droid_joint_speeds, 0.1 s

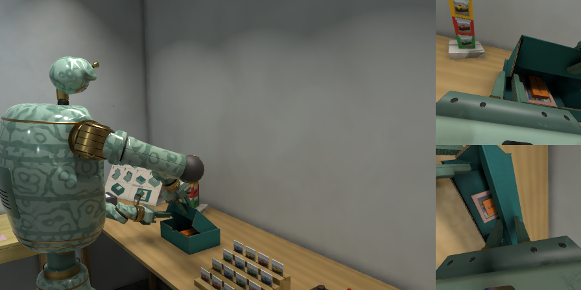R joints 73 26 -96 104 65 -95 31, 496 -92 914, 50 -5 -86, 86 -9 50, 26. L joints 14 14 -59 91 -46 -60 102, 475 35 860, 97 -10 -24, -11 -99 0, 16. Torso joints 388. Base. Camera -447 -1381 1459, 65 74 -17, 75 -66 -1

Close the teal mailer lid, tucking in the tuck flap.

[-0.19, 0.02, -0.16, 0.17, -0.70, -0.04, 0.31, 0.77, -0.39, 0.52, 0.09, 0.65, -0.08, -0.03, 0.02, 0.74, 0.000, 0.000, 0.000, 0.00]
